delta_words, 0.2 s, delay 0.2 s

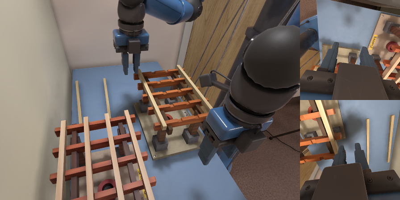R -39 311 482, 0 100 -1, -95 -1 -30, 23. L 166 317 192, 0 100 0, -96 0 -30, 50. Base. Camera 1299, 5 68 74, 100 -8 0

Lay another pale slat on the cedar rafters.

R left 90 down 14 away 50 tipnear 1 ccw 1 tipleft 4 L right 0 tipaway 0 B500500500
